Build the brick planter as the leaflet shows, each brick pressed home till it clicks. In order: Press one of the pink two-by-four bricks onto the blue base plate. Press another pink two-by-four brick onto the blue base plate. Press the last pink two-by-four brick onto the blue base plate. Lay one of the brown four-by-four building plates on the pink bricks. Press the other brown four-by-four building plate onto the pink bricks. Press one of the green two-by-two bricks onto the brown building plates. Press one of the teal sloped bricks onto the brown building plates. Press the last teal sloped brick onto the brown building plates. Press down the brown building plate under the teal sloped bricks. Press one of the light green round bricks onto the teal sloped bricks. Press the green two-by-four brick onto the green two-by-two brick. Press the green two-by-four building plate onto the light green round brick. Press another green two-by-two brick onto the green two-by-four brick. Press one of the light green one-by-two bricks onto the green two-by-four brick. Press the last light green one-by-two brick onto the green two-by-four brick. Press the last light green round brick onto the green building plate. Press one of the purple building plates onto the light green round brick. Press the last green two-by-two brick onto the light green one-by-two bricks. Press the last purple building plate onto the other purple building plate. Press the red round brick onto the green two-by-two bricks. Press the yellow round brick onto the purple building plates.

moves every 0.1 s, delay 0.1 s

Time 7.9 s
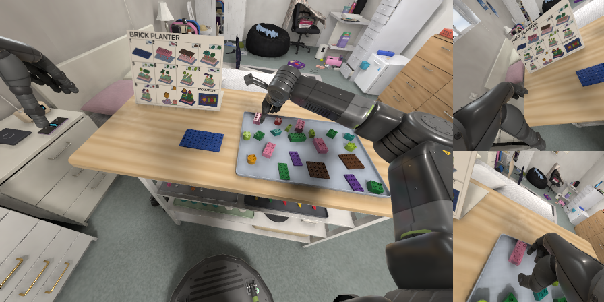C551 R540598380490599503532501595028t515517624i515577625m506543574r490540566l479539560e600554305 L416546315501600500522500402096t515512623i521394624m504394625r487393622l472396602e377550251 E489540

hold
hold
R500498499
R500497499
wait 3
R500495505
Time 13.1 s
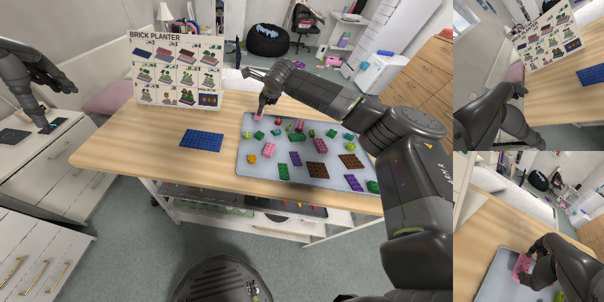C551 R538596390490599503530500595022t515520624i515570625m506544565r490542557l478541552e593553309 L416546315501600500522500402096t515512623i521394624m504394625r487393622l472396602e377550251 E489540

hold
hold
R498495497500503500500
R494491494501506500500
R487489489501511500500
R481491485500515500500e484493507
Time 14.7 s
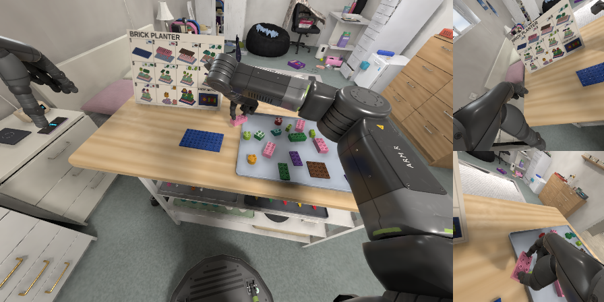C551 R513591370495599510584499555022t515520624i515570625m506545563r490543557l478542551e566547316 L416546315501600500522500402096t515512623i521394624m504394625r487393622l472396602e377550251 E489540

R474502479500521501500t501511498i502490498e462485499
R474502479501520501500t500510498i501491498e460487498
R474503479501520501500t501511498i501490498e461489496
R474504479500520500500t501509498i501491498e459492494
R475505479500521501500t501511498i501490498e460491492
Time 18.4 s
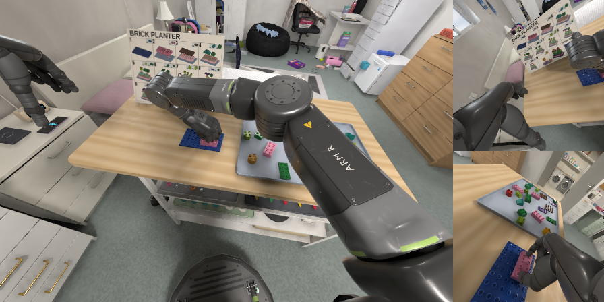C551 R487601349503599514599500484023t515520624i515573625m506543570r490541562l479539556e528542310 L416546315501600500522500402096t515512623i521394624m504394625r487393622l472396602e378549251 E489540

R508485500500497500500i500501500l500500502e507487500
R520484504500492500500t500499500r500500502e523487505
R534486509499487500500t500501500r500500502l500500502e540489509
R546488512499484500500e551487509
R552491514500482500500r500500502
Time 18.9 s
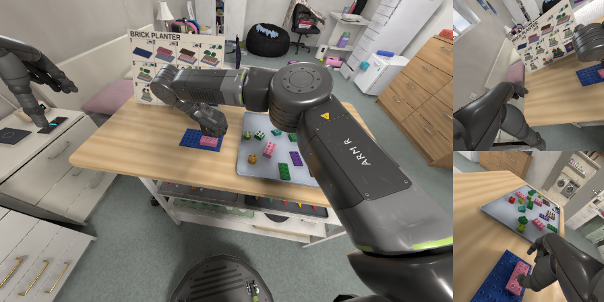C551 R493596351501599514600500493030t515516625i515577625m506543574r490541564l478539558e536537313 L416546315501600500522500402096t515512623i521394624m504394625r487393622l472396602e378549251 E489540

R554493514500480500500
R553495514500480499500
R553496514499481499500
R553497514499481499500e553492491
R554497515500481500500e555494487
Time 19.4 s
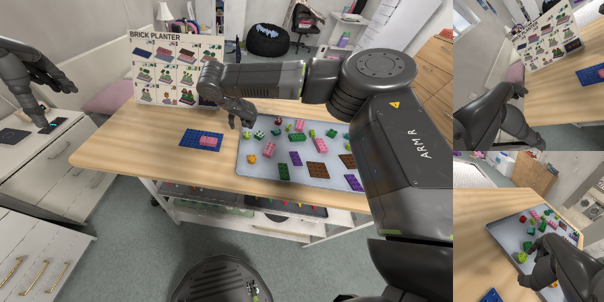C551 R518593359497599513597499526029t515516625i515577625m506543574r490541566l478539559e565531314 L416546315501600500522500402096t515512623i521394624m504394625r487393622l472396602e377550251 E489540

R554497515500480500500e555495483
R554498514500481500500
R554500514500481499500
R554500515500481499500
R553500515499480500500e545506474
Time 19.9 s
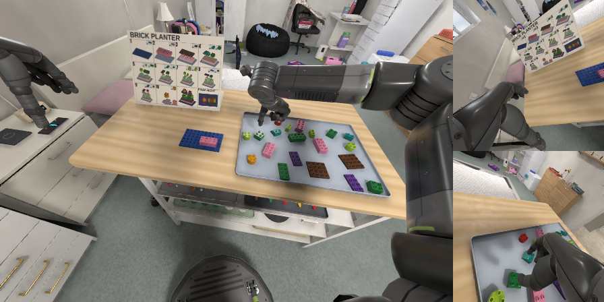C550 R544592367494599511583499556029t515516625i515577625m506543574r490541566l478539559e592530306 L416546315501600500522500402096t515512623i521394624m504394625r487393622l472396602e377550251 E489540

R554501515499480500500
R552502514500481500500
R552503514500481499500
R550504513500482499500
R543505511500484500500e521509480
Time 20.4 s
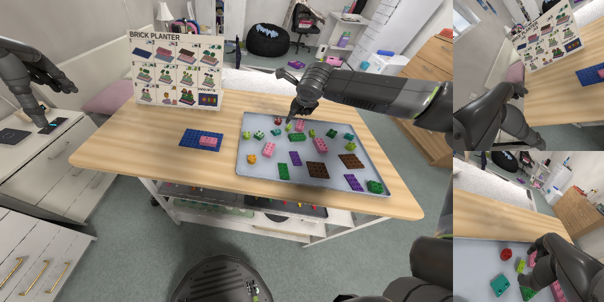C551 R570593375491599507560500580029t515516625i515577625m506543574r490541566l478539559e612535293 L416546315501600500522500402096t515512623i521394624m504394625r487393622l472396602e377550251 E489540

R532507508500487500500
R521507506501491500500
R511506503500495500500
R505502500500498500500
hold
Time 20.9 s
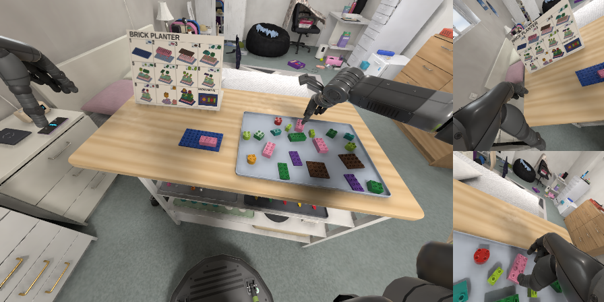C551 R584597380490599504542500591029t515516625i515577625m506543574r490541566l478539559e619539287 L416546315501600500522500402096t515512623i521394624m504394625r487393622l472396602e377550251 E489540

hold
hold
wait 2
R498499500
hold
hold
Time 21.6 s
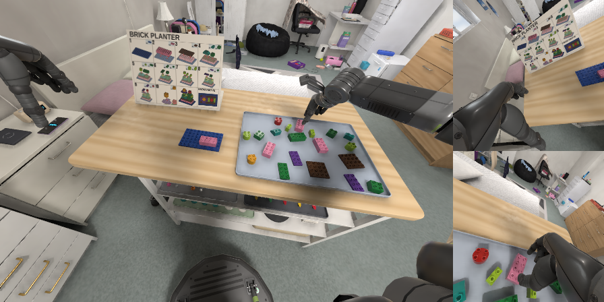C551 R584597380490599504542500591029t515516625i515577625m506543574r490541566l478539559e619539287 L416546315501600500522500402096t515512623i521394624m504394625r487393622l472396602e377550251 E489540

hold
R497503497
R495506496500499500500
R495509497
R498508498
R499507499
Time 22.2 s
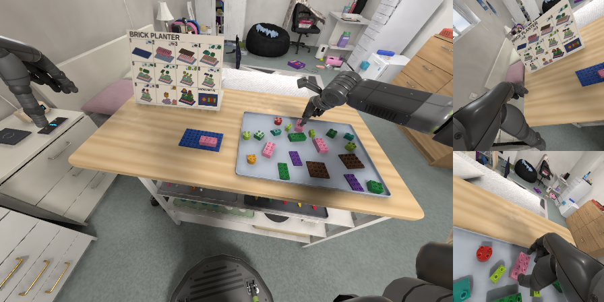C551 R583600379490599504541500591029t515516625i515577625m506543574r490541566l478539559e619540287 L416546315501600500522500402096t515512623i521394624m504394625r487393622l472396602e377550251 E489540

R500505499
hold
hold
hold
Rt500505500
hold
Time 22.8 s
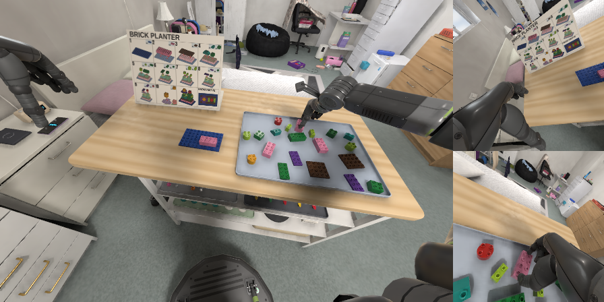C551 R583602379490599504541500591029t515517625i515577625m506543574r490541566l478539559e619541287 L416546315501600500522500402096t515512623i521394624m504394625r487393622l472396602e377550251 E489540

Rt500505500
Rt500505500
Rt500505500
Rt500506500
Rt500506500
Rt500506499
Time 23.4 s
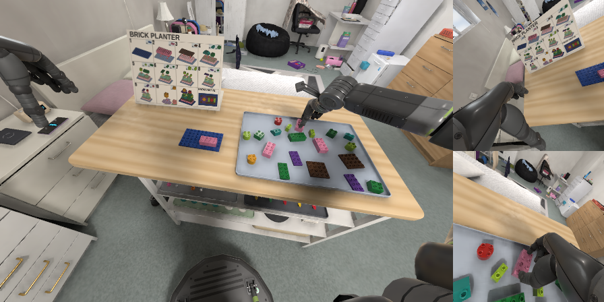C551 R583602379490599504541500591024t515522625i515579625m506543574r490541566l478539559e619541287 L416546315501600500522500402096t515512623i521394624m504394625r487393622l472396602e377550251 E489540

Ri500496500m500500499
Rt501509498i501490499m500500497r500500498l501500498
Rt501509498i501489499r500500497
Rt501510498i501489499m500500497l501500497
Rt501510497i501489498m500500497r500500497
Rt501512497i501488498m500500497r500500497l500500498
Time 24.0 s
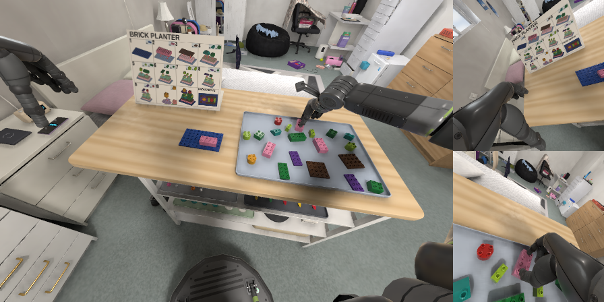C551 R583602379490599504541500591019t515526624i515576626m506543571r490541563l479539557e619541287 L416546315501600500522500402096t515512623i521394624m504394625r487393622l472396602e377550251 E489540

Ri501487498m500500497l500500498
Rm500500497r500500497l500500498
R500499499
R500498499m500500497r499500497l500501498
R500495499
R500491499
R498485499501497500500m500501498r500501498l500501498
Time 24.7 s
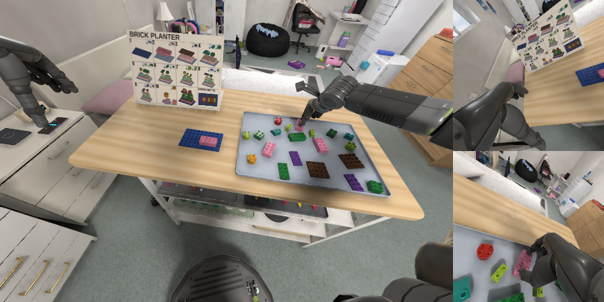C551 R583602379490599504541500591019t515526624i515576626m506543565r490540558l479540553e619541287 L416546315501600500522500402096t515512623i521394624m504394625r487393622l472396602e377550251 E489540

R496480498501493500500
R490472497500488500500
R483467495500485500500e501489498
R472466493500482500500m500501499r500502499l500501500
R464469491500481500500
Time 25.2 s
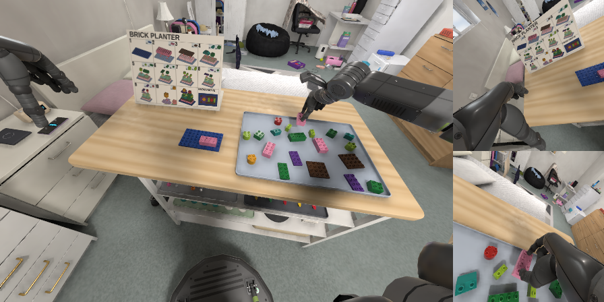C551 R579591378490599503528500596019t515526624i515576626m506544563r490541556l478541551e620538285 L416546315501600500522500402096t515512623i521394624m504394625r487393622l472396602e377550251 E489540

R457475490500479500500
R455480490500479500500
R453485490500480500500e489492510
R453488489500480500500e488491511
R451491488500480500500e487493512
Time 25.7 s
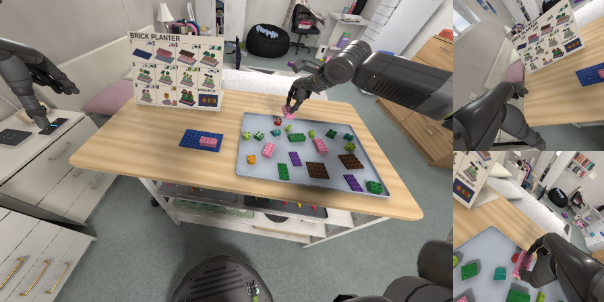C550 R559580373490599499494500600020t515526624i515576626m506545563r490543556l478542551e617534288 L415546315501600500522500402096t515512623i521394624m504394625r487393622l472396602e377550251 E489540

R451493488500480500500e485494514
R451496488500480501500e483496516
R452497489500480501500e482497516
R453499489500480501500e481499517
R451501489500479500500e478499518
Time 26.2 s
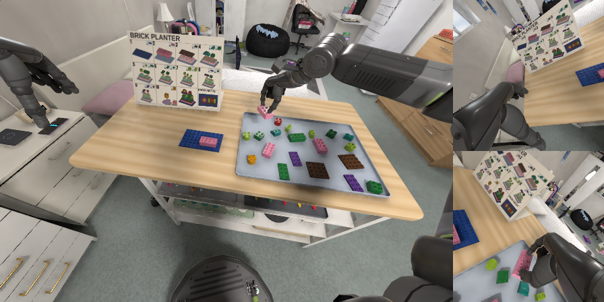C550 R536578368490599496461500592020t515526624i515576626m506545563r490543556l478542551e610531295 L416546315501600500522500402096t515512623i521394624m504394625r487393622l472396602e377550251 E489540

R452501489500480500500e475498519
R451503488500480500500
R452504489500480501500
R452505489500480501500
R453507489500480501500
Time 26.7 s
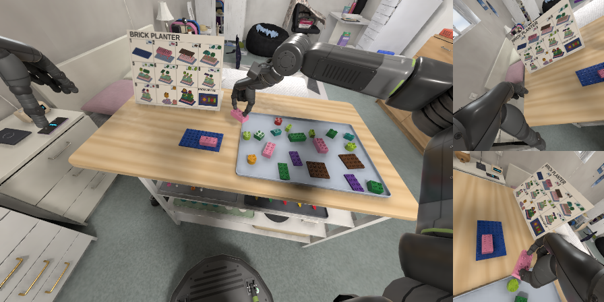C551 R512579362493599493431500573020t515526624i515576626m506545563r490543556l478542551e597531304 L416546315501600500522500402096t515512623i521394624m504394625r487393622l472396602e377550251 E489540

R453508489500480500500e466507518
R453509490501480500500e464508517
R453510490501480501500e461511517
R454513489500480501500e461516515
R456516490500480501500e459518513
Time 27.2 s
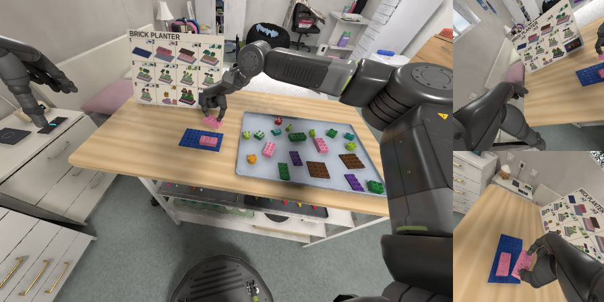C551 R488583356496599491411500545020t515526624i515576626m506545563r490543556l478542551e580535312 L416546314501600500522500402096t515512623i521394624m504394625r487393622l472396602e377549251 E489540

R463517491500482500500
R471518493500485500500
R482516495500489500500
R491513497500493501500
hold
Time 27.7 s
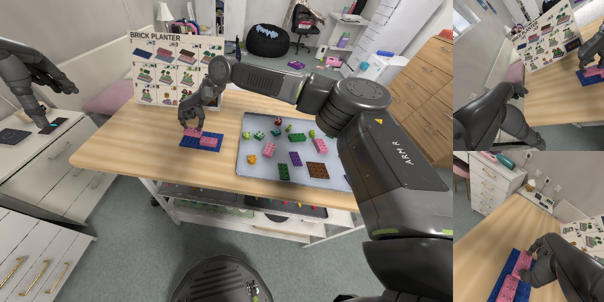C550 R471593352499599489402500518020t515526624i515576626m506545563r490543556l478542551e564544316 L416546315501600500522500402096t515512623i521394624m504394625r487393622l472396602e378550251 E489540

R500502499501499501500
hold
R501499499
hold
hold
R501500499
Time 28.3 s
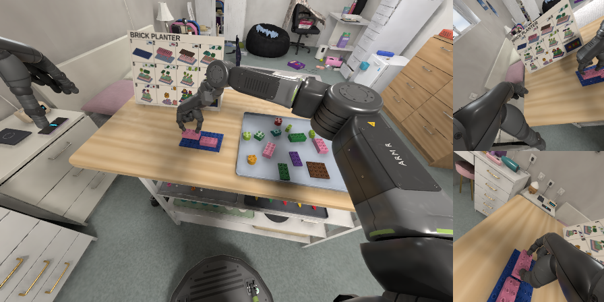C550 R470595352498599490401499515020t515526624i515576626m506545563r490543556l478542551e563546316 L416546315501600500522500402096t515512623i521394624m504394625r487393622l472396602e377550251 E489540

R501503499
R501507499
R501510499
R501510499
R502509499
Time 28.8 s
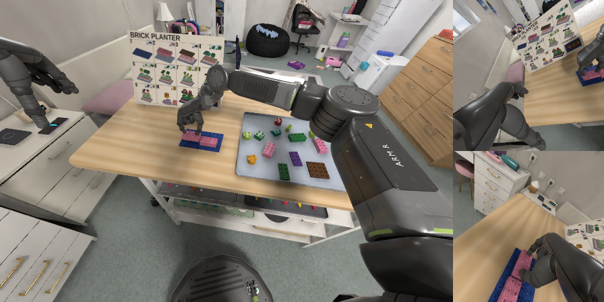C550 R470598352498599490401499515020t515526624i515576626m506545563r490543556l478542551e563547317 L416546315501600500522500402096t515512623i521394624m504394625r487393622l472396602e377550251 E489540

R504505499
R504502499
R503501499500500500500
R501504499500500499500
R501507499
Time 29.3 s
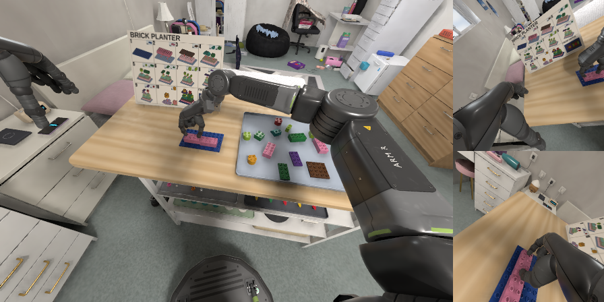C550 R471601352498599490401499515019t515526624i515576626m506545563r490543556l478542551e563549317 L416546315501600500522500402096t515512623i521394624m504394625r487393622l472396602e377550251 E489540

R501511499500500498500
R501516500499499497500
R501518500e493505501
R501517499
hold
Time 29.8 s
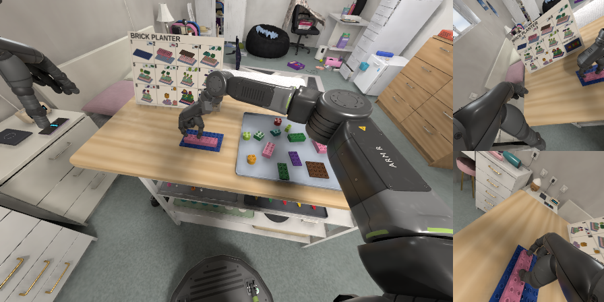C550 R470602353500599490401501514020t516525624i515574625m506545563r490543556l478542551e561550318 L415546315501600500522500402096t515512623i521394624m504394625r487393622l472396602e377550252 E489540

hold
R503507499500500500500i501489498
R503500499500501501500t500509498i501493499m500499503r500499502l501499501
R503497499t500499500i501498500m500499506r500498506l501497503
R502495499500500501500t499492500i500502500m500497509r500499506l500498505
R502491498t499491500m500499509r500498508l500499504
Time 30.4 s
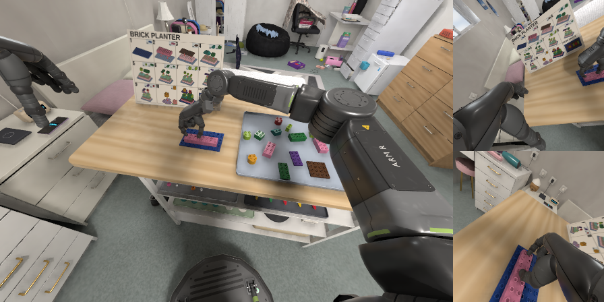C551 R471601352499599490401501515020t516525624i515575625m506544565r490542558l478541552e563549317 L416546315501600500522500402096t515512623i521394624m504394625r487393622l472396602e378550251 E489540

R503487497500499501500t499491500i499503500r500499505l500500503
R510484497500495500500t500496500
R520485496500489500500t500499500r500500501l500500502
R531487495500484500500r500500501
R539490493500480500500l500500502e519502497
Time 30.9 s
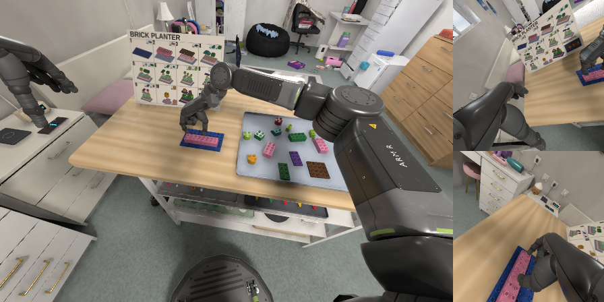C551 R475596351499599490400500508030t515516624i515577625m506543574r490540565l478540557e565548316 L416546314501600500522500402096t515512623i521394624m504394625r487393622l472396602e378550251 E489540

R543493493500479500500e520502497
R544494493500479500500l501500501e520502496
R544496493499479500500e517504496
R543497492499479500500e515503496
R543498492499479499500
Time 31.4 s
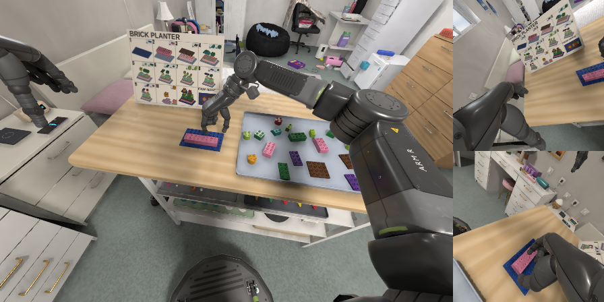C551 R495593349502600490404500474029t515516624i515577625m506543574r490540566l479540559e576549314 L416546314501600500522500402096t515512623i521394624m504394625r487393622l472396602e377549251 E489540

R543499492500479499500
R543500493500479499500
R543501493500479500500
R543502493499479500500e511500496
R544502492499479499500
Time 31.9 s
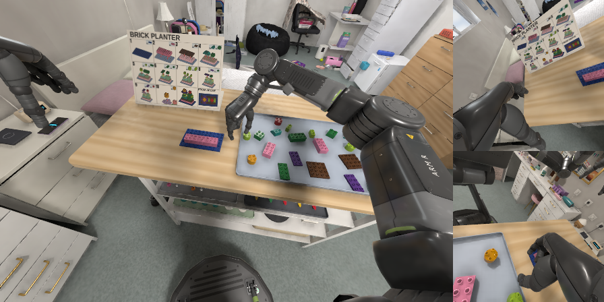C551 R516593346505600492419500441029t515516624i515577625m506543574r490540566l479540559e584551312 L416546315501600500522500402096t515512623i521394624m504394625r487393622l472396602e377550251 E489540

R543503492500479499500
R542505492500479499500
R537507493500481499500
R530507495500485499500
R521508496499489500500
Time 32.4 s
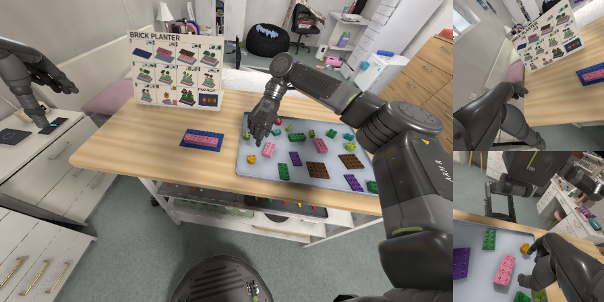C551 R536595343508600495444500417029t515516624i515577625m506543574r490540566l479540559e591551310 L416546315501600500522500402096t515512623i521394624m504394625r487393622l472396602e377550251 E489540

R513508497499492500500
R506505498
hold
hold
hold
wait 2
